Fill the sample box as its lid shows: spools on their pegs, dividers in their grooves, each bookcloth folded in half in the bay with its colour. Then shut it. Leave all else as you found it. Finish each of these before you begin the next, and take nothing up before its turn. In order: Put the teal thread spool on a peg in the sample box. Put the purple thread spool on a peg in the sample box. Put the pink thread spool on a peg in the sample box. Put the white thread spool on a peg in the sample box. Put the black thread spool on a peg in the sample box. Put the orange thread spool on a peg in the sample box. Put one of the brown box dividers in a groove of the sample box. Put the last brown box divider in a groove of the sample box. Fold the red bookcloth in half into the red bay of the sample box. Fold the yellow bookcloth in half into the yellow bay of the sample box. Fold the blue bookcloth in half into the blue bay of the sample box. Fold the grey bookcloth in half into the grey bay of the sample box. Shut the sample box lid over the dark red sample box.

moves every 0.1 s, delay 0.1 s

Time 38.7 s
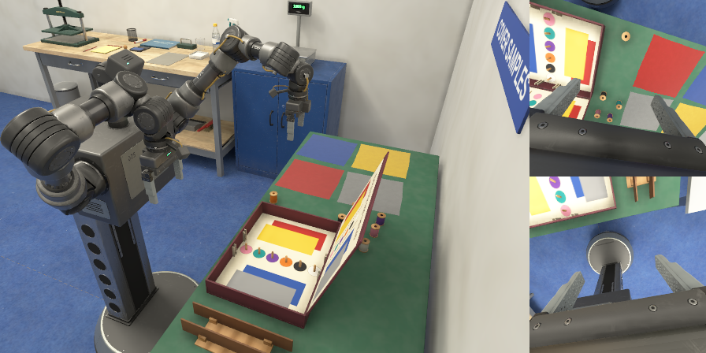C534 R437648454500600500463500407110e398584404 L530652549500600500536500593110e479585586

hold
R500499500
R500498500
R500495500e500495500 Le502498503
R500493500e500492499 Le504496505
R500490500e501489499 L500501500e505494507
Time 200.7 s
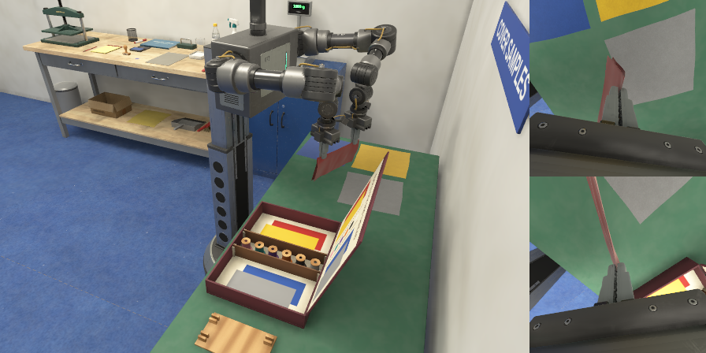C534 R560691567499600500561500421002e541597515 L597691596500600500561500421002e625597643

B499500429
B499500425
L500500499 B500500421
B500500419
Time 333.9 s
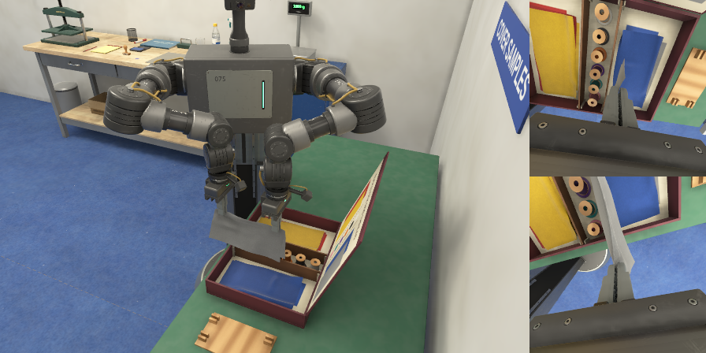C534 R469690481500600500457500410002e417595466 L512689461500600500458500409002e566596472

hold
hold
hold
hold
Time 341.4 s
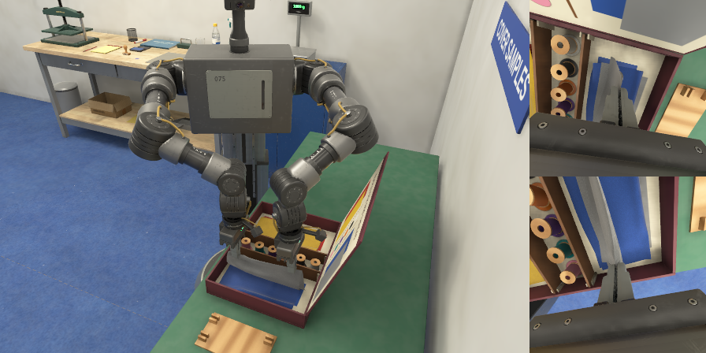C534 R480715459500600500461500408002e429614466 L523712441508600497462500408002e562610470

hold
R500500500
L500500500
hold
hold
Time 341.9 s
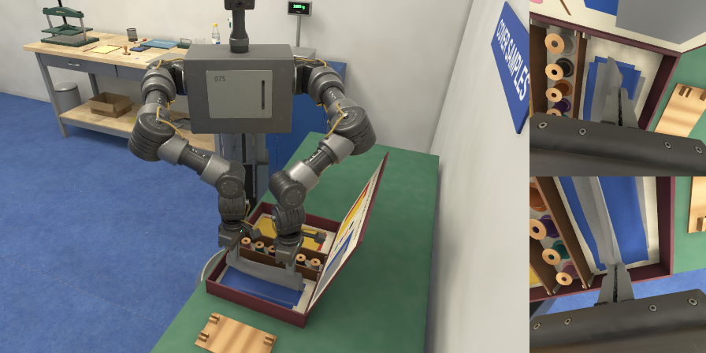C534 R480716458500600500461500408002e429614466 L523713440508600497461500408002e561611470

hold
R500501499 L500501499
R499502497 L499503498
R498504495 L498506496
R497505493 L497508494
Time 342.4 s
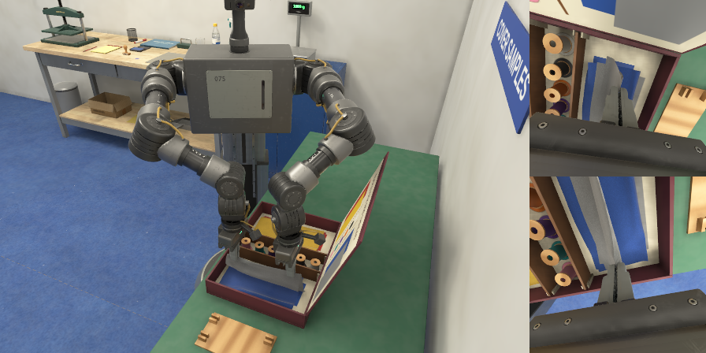C534 R480717458499600500461500408002e429614466 L523714439508600497462500408002e560611470

R496507492 L496509492500501500500
R496507492 L496509491
R496508492500500499500 L496510492
R496508492 L497510492
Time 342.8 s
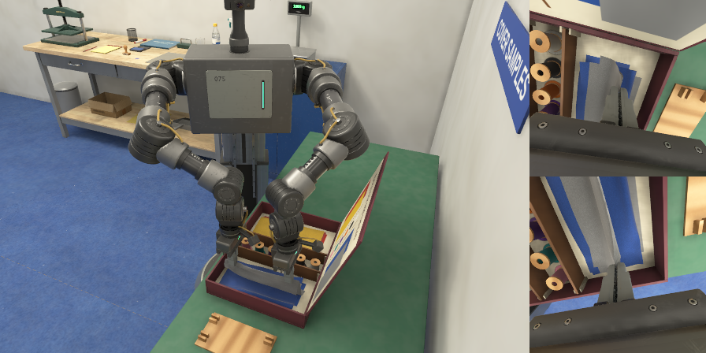C534 R478719454500600500461500408002e429616466 L521718436508600497461500408002e557614470

R496508492 L497510492
R496508492 L496510492
R497509493 L496511493
R497509493 L497511492
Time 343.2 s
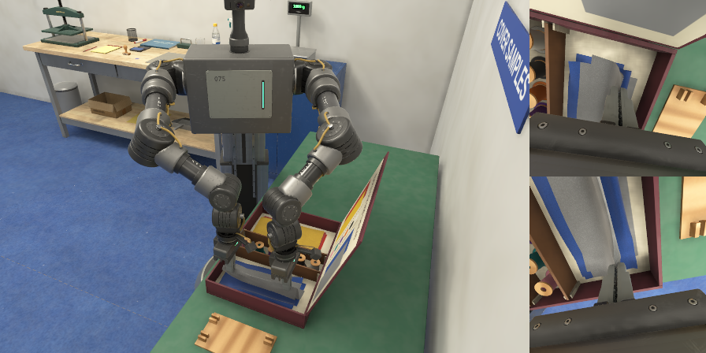C534 R477723451500600500461500408002e428619467 L520722433508600497461500408002e552618470

R497510493e504504501 L497511493
R497510493 L497511493
R498510494 L497510493
R497510494 L497510494
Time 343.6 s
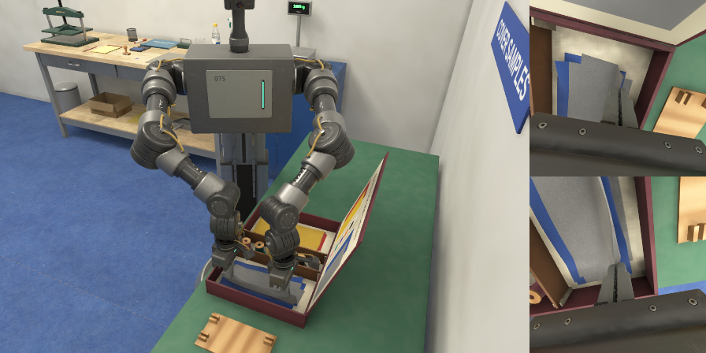C534 R476727448500600500461500408002e429621467 L519726430508600497461500408002e548622470

R497509494 L497511495
R498509495 L497510495
R498509496 L498510495
R498509496 L499509496
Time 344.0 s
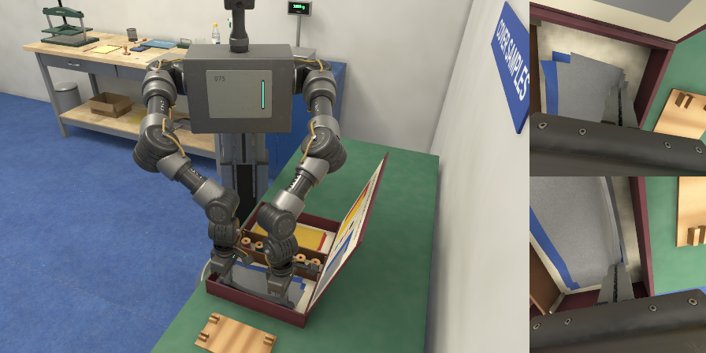C534 R475731446500600500461500408002e430624468 L518731428508600497461500408002e543626471

R498508497 L499508497
R499507498 L500507498
R500505500 L499506500
R500503500 L500503500
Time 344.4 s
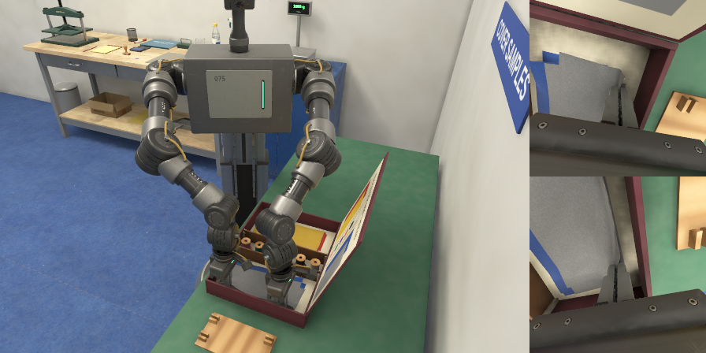C534 R474734445500600500461500408002e431626468 L517734427508600497461500408002e540630472

hold
L500502500
hold
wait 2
L500500500
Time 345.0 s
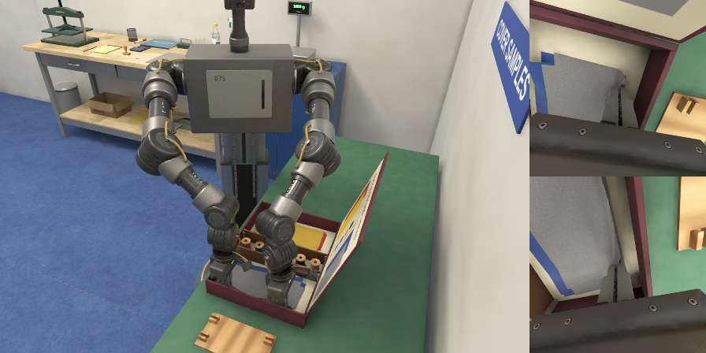C534 R474734445500600500461500408002e431627468 L517734426508600496461500408002e540630472

hold
hold
hold
L500500500
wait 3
L500501500500500500510
L499501500500500500504
L499501501500500500507
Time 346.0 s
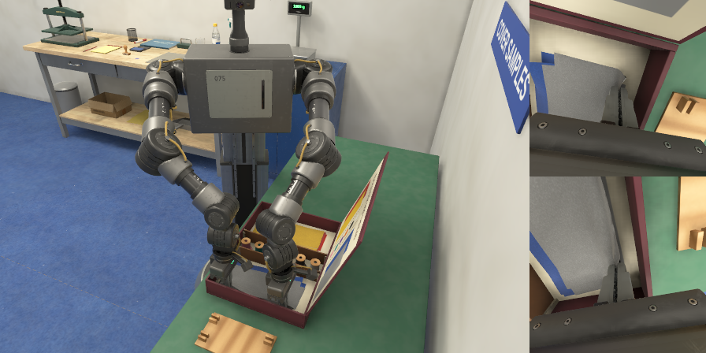C534 R474734445500600500461500408002e431627468 L518734426508600497461500408007e540630472

hold
L500499500501500499506
L500498500
L499498500
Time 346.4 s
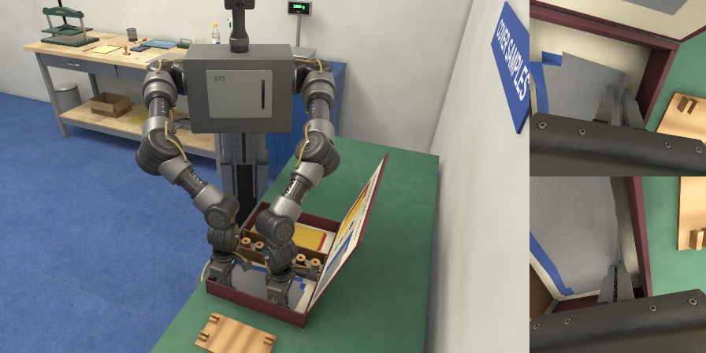C534 R474734445500600500461500408002e431627468 L517734427508600497461501408014e539630472

L500496500
L500494500
L500491500
L499489501
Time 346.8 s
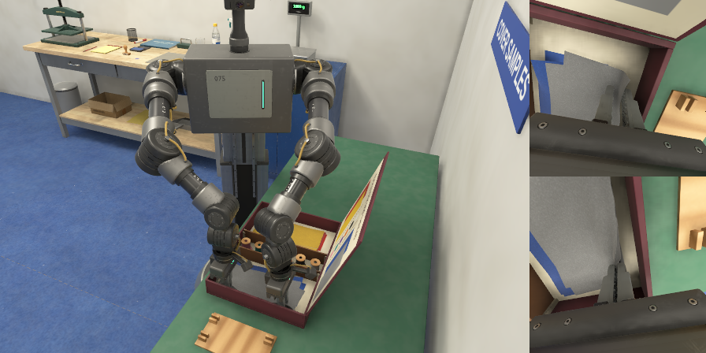C534 R474734445500600500461500408002e431627468 L517732427509600497461501408014e539629472

L497487503
L497488506500500501495
L498492512
L500497517501500501492
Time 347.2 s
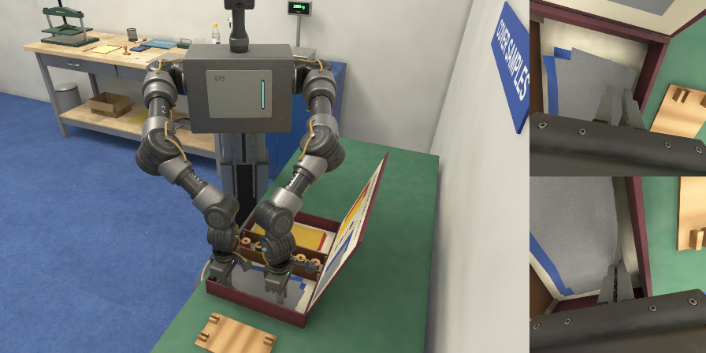C534 R474734445500600500461500408002e431627468 L516727428508600497461500408013e542625471

L499500520501500502500
L499501520501500502495
L499502520
L500503519501500501500
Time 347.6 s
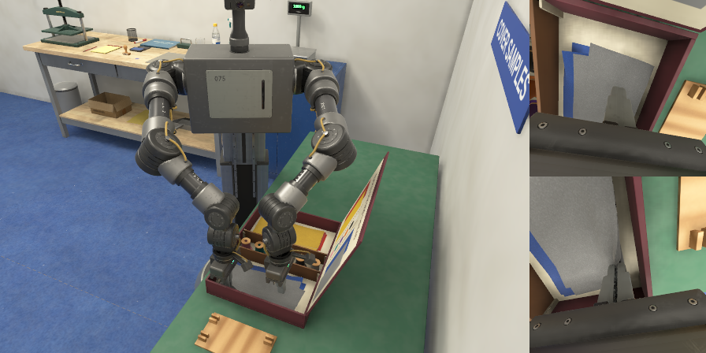C534 R474734445500600500461500408002e431627468 L516727436506600498461500408000e549623470

L503505517501500501500
L504506515501500502500
L505507513
L504507510
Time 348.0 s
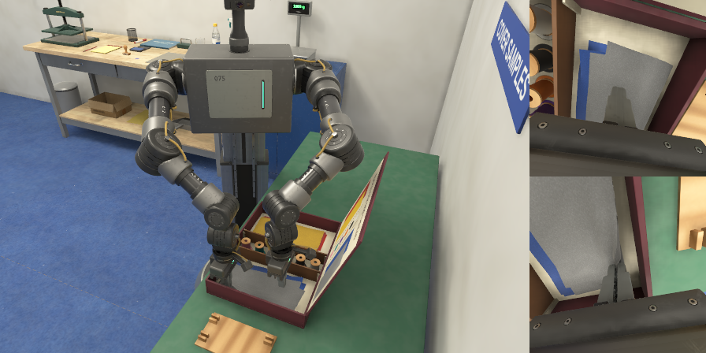C534 R474734445500600500461500408002e431627468 L517729443504600499461501408000e555624471

L502509506
L500510503
L500509501
L500506500
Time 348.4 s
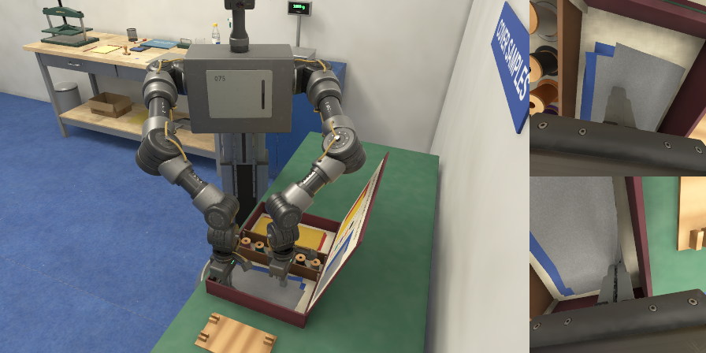C534 R474734445500600500461500408002e431627468 L518733445504600499461501408000e557627472

hold
hold
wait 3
L500501500
hold
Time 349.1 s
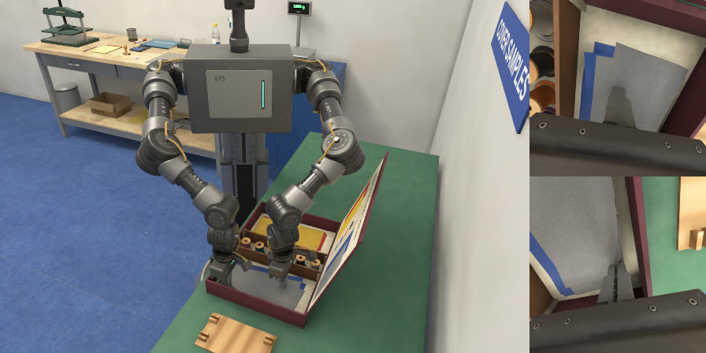C534 R474734445500600500461500408002e431627468 L518734445504600499461501408000e557628472

L500501500
L500501500
hold
L500501500
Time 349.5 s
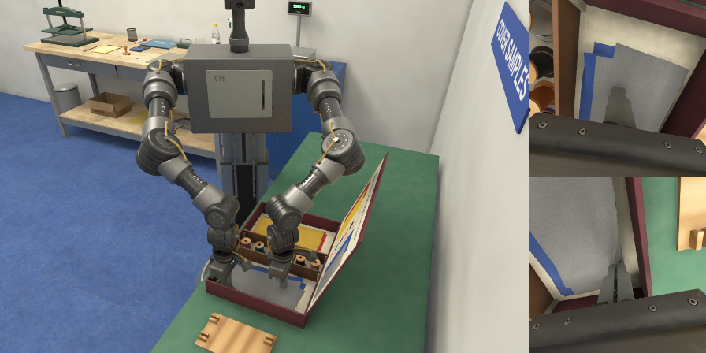C534 R474734445500600500461500408002e431627468 L518734445504600499461501408000e557628472

L500501500
L500502500
hold
L500501500
hold
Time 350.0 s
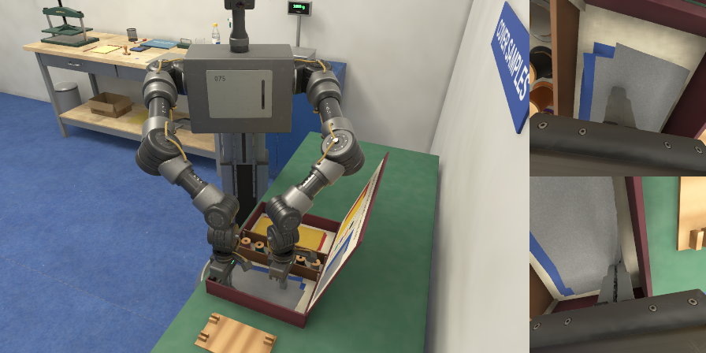C534 R474734445500600500461500408002e431627468 L518735445504600499461501408000e556629472

L499501502500499500500
L498501504500498500500
L498501506500497500500
L498501505
L498501505500498500500
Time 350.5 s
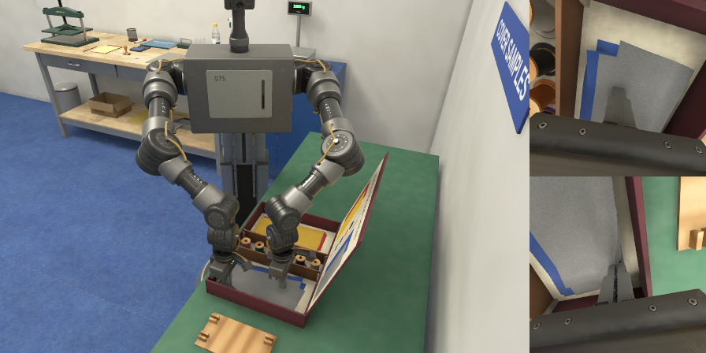C534 R474734445500600500461500408002e431627468 L517735447504600499463501407000e557629472

L498502505500497500500
L498502506500497500500
L498501506500498500500
L498501506500498500500
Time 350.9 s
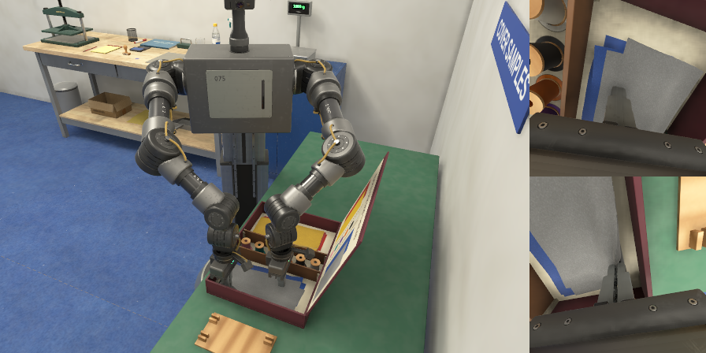C534 R474734445500600500461500408002e431627468 L517736449504600499466500406000e557630472

L498501505500498500500
hold
L499501502
hold
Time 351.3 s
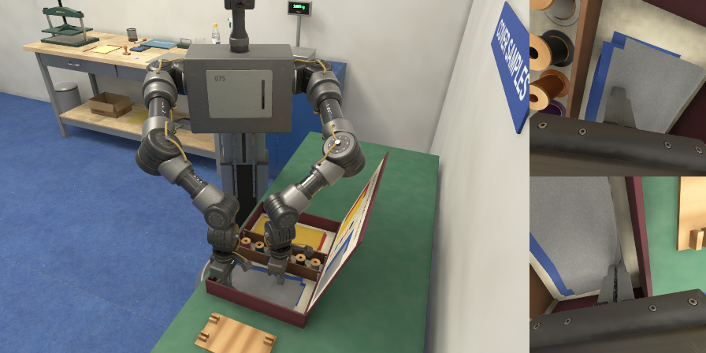C534 R474734445500600500461500408002e431627468 L516736450504600499469500405000e558630473

hold
L500501500
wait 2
L499501501501499500500
L498501502
L497501504500498500500
L497501505500498500500
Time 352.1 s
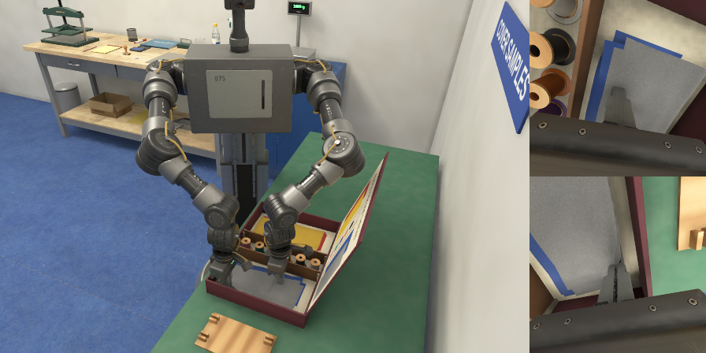C534 R474734445500600500461500408002e431627468 L516736451504600500469501405000e557631473

L497501505500498500500
L497501504500498500500
L496501504500498500500
L496501504
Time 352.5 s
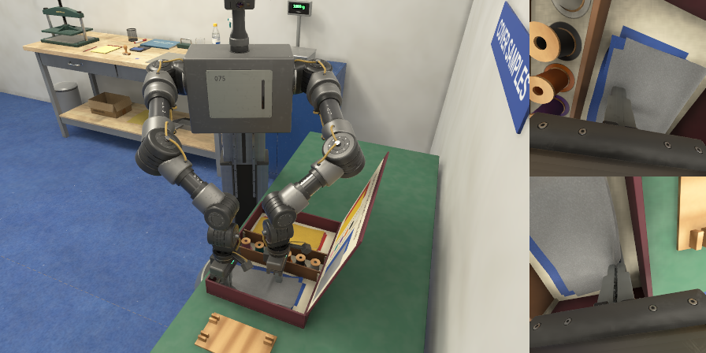C534 R474734445500600500461500408002e431627468 L515736453504600499472500404000e557631473

L497501504501499500500
hold
hold
L500501500500500500500
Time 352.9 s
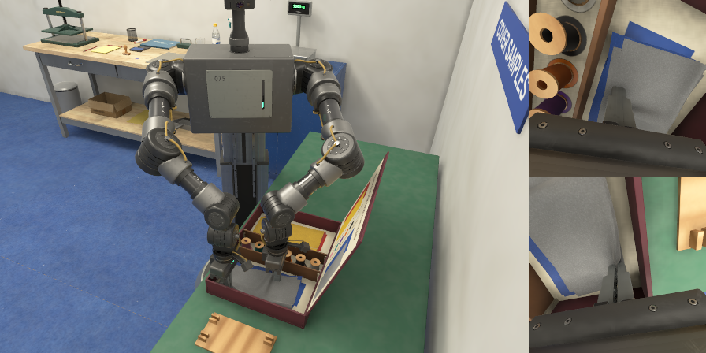C534 R474734445500600500461500408002e431627468 L514736454504600500474501403000e557631473

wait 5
L500501499
L501501498500501500500
L503501497500502500500
L504501496500502500500
L504501495500502500500
L504501495500502500500
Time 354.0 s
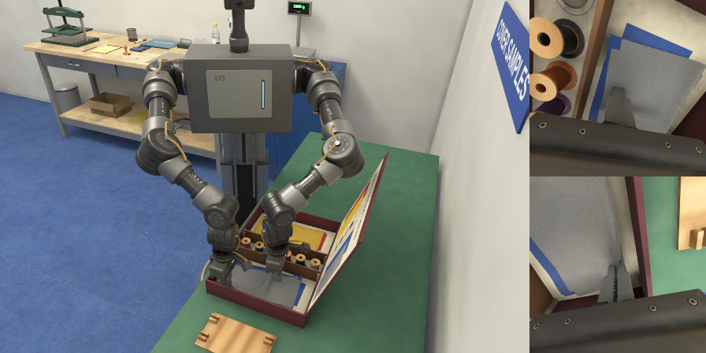C534 R474734445500600500461500408002e431627468 L514736453504600500472501404000e557631473

L504501495500502500500
L504501495500502500500
L504501496
hold
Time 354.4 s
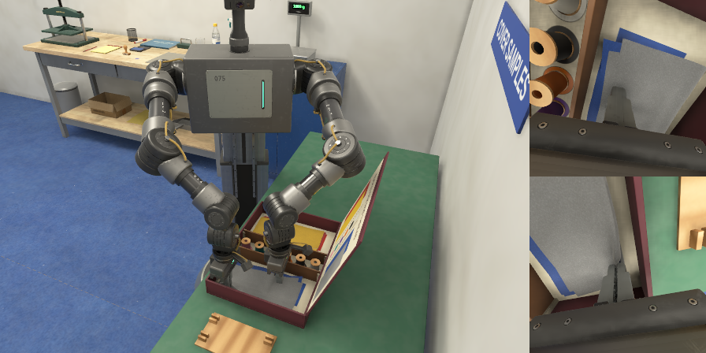C534 R474734445500600500461500408002e431627469 L515736452503600500469501405000e558631473

hold
hold
L501499499
L501496499
L501493498
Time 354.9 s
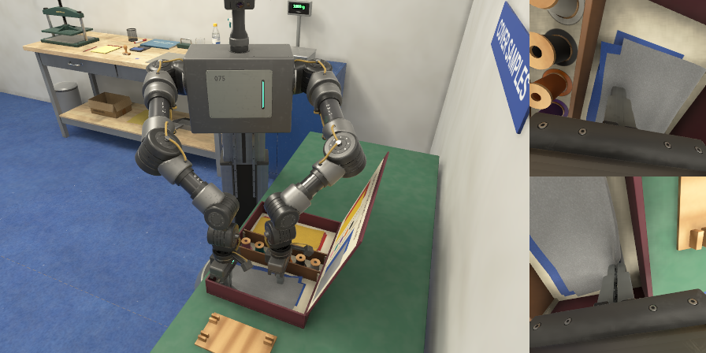C534 R474734445500600500461500408002e431627468 L516736451503600500469501405000e558631473

L501492497500501500500
L501493493499502500500
L501495489499503500500
L501498485500504500500
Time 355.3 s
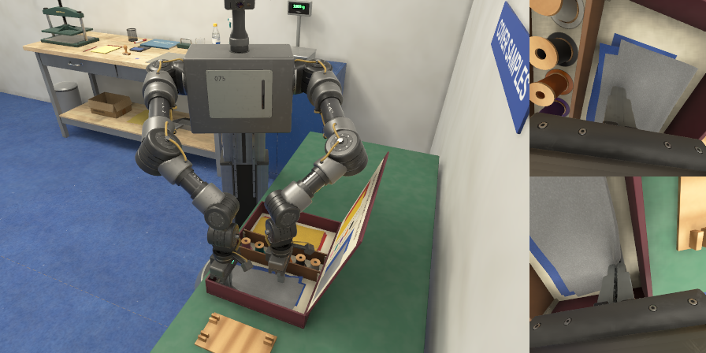C534 R474734445500600500461500408002e431627468 L516733450503600499468500405000e559629472

L502500484500504500500
L502501485499504499500
L501502487499503500500
L500504491500502500500
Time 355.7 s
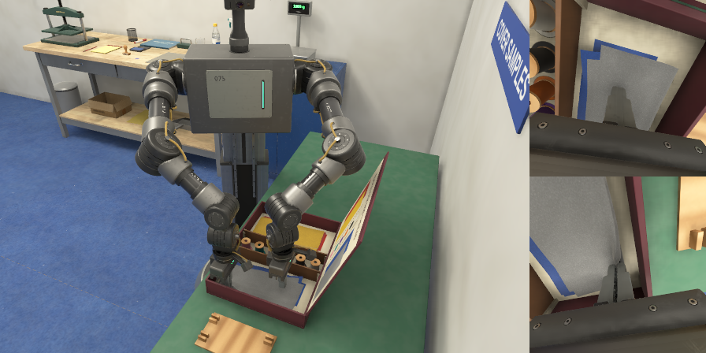C534 R474734445500600500461500408002e431627468 L517733444504600499463500407000e557628472

L501507495
L500507498
L500505500
L500502500
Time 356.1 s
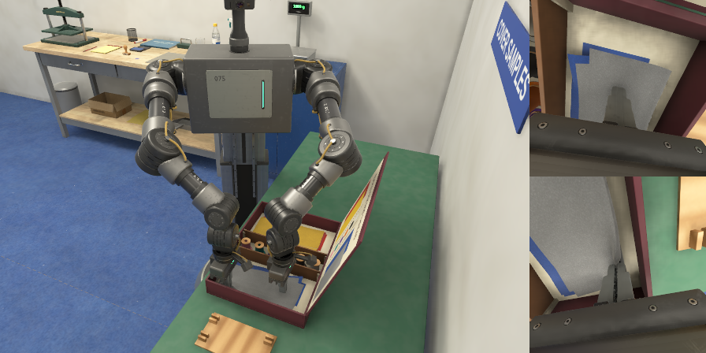C534 R474734445500600500461500408002e431627468 L517735442504600499461500408000e555630472

L500501500
hold
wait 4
L500501500
hold
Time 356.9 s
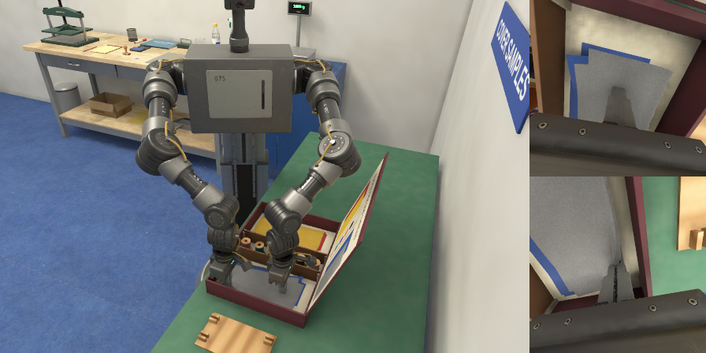C534 R474734445500600500461500408002e431627468 L517736442504600499461500408000e554630472

L500501500
L500501500
hold
L500501500
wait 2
L500501501
L499501503500499500500
L498501504500498500500
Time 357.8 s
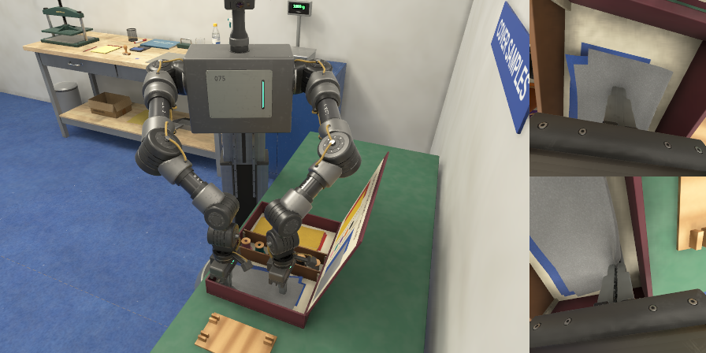C534 R474734445500600500461500408002e431627468 L517736442504600498461500408000e554630472

L498501505500497500500
L498501505500497500500
L498501505
L498501505500498500500
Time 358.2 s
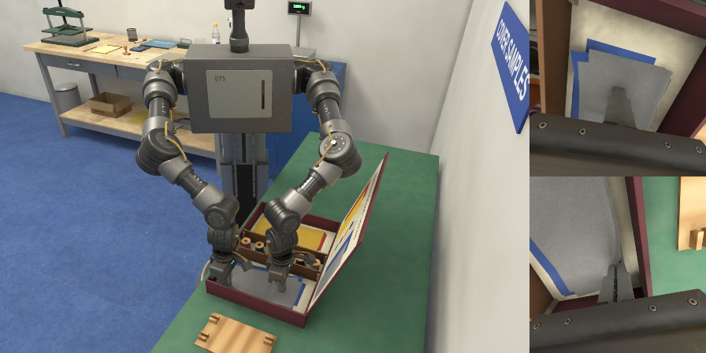C534 R474734445500600500461500408002e431627468 L517736443504600498464500407000e555631472

L498501505500497500500
L498501504
hold
L500501501
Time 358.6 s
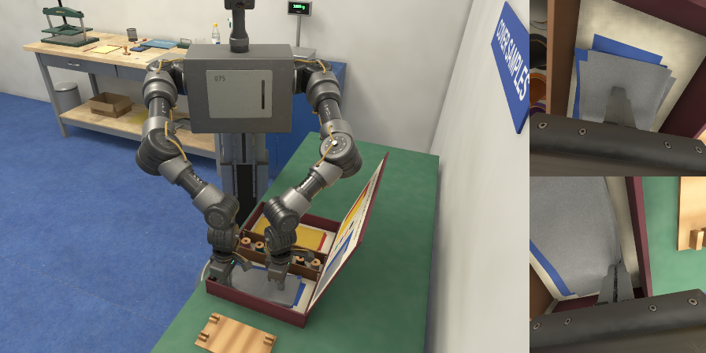C534 R474734445500600500461500408002e431627468 L516736445504600498467499406000e555631472

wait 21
L500499500
L500497500
L501493500
L501491500
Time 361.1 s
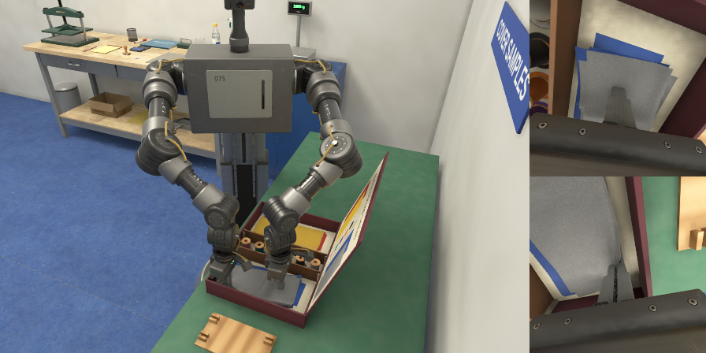C534 R474734445500600500461500408002e431627468 L516736445504600498467500406000e556631472

L503492503
L504494507
L507496510
L508498512
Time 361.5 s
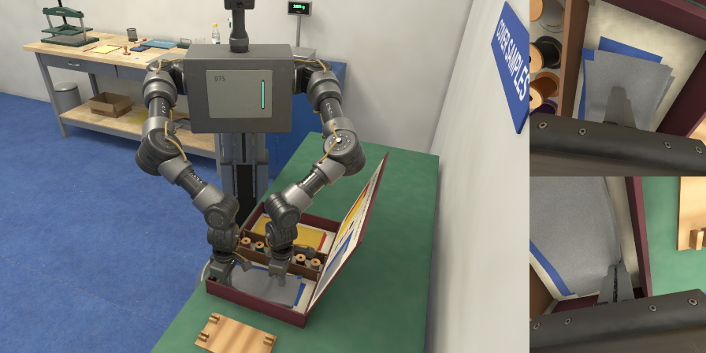C534 R474734445500600500461500408002e431627468 L517733447504600498467500406000e558629472

L509499513
L509500513501499500500
L508501511
L505504508
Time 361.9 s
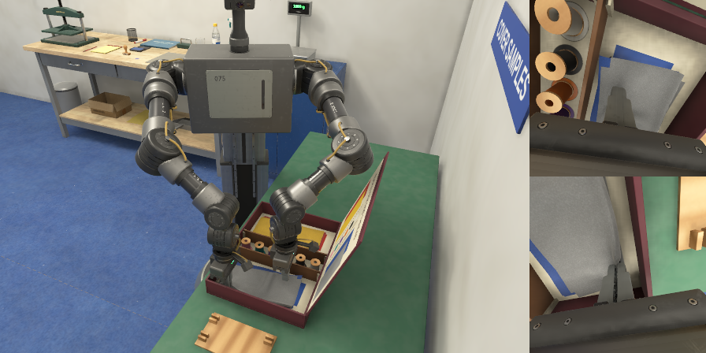C534 R474734445500600500461500408002e431627468 L520732452504600499468500405000e564628473

L503506505
L501508502
L500507501
L499505500
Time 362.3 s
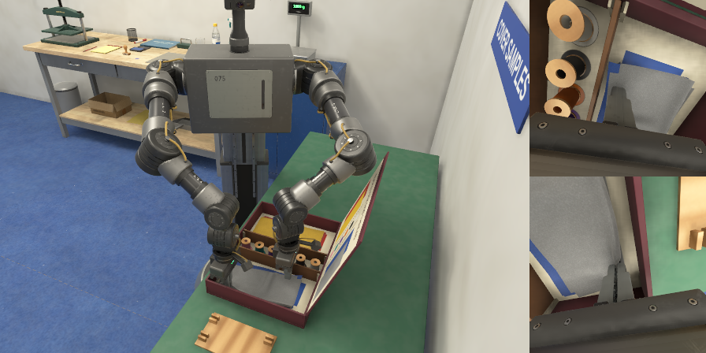C534 R474734445500600500461500408002e431627468 L522734454504600499468500405000e566630474

hold
L500501500
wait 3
L500500500
L501500502
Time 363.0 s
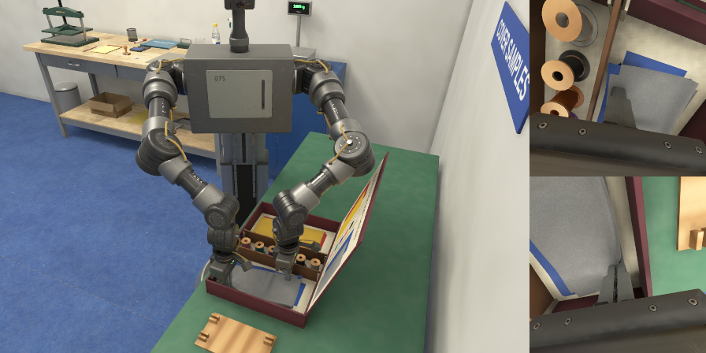C534 R474734445500600500461500408002e431627468 L522735454504600499468500405000e565631474

L501501502
hold
L500501500
L499501500
hold
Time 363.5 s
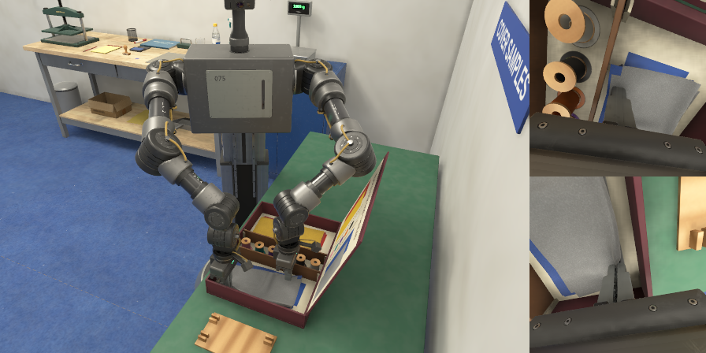C534 R474734445500600500461500408002e431627468 L522736455504600499468500405000e566631474

L500501500
L500502500
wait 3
L501501499500501500500
L502501498
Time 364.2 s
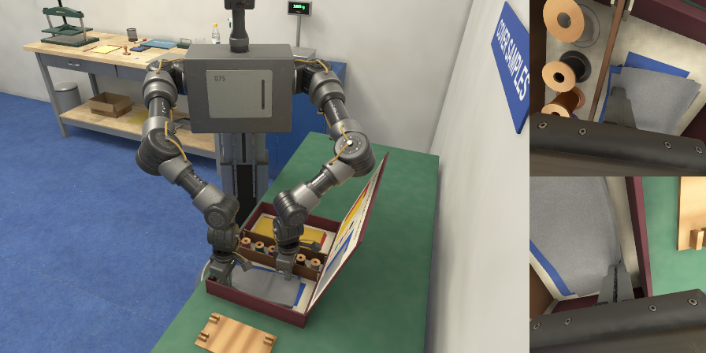C534 R474734445500600500461500408002e431627468 L522736455504600499468500405000e565631474

L503501497500502500500
L503501496500502500500
L504501496500502500500
L504501496500502500500
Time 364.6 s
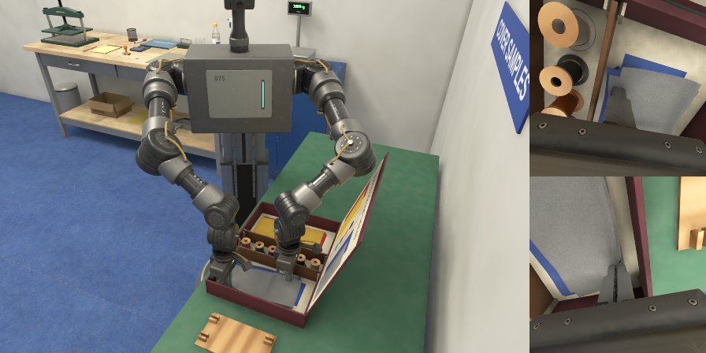C534 R474734445500600500461500408002e431627468 L523736454503600499465500406000e566631474

L504501496500502500500
L503501496500502500500
L503501496500502500500
L503501496500502499500
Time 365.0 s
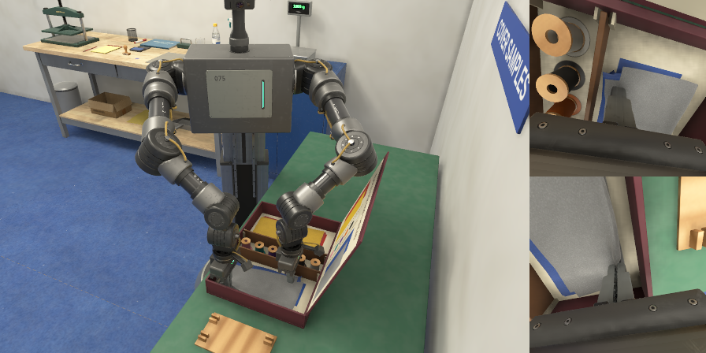C534 R474734445500600500461500408002e431627469 L524736452503600499463500407000e567631474

L503501497
hold
L501501499500500500500
hold
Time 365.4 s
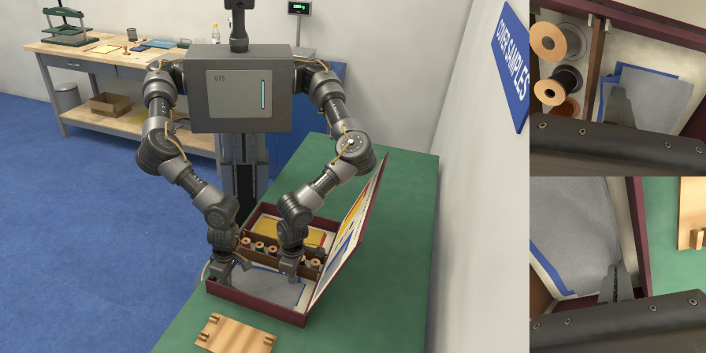C534 R474734445500600500461500408002e431627468 L525736451504600499461500408000e566630474

hold
L500501500
hold
L500499500
L500498500
L500495500
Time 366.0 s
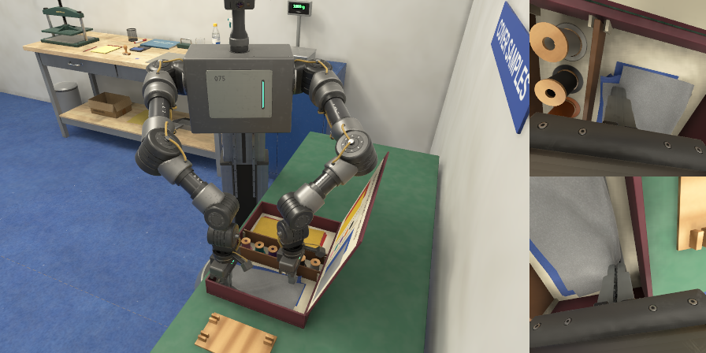C534 R474734445500600500461500408002e431627468 L525736451503600499461500408000e567630474

L500493501
L500494503501499500500
L501496505503498499500
L501499507503498499500
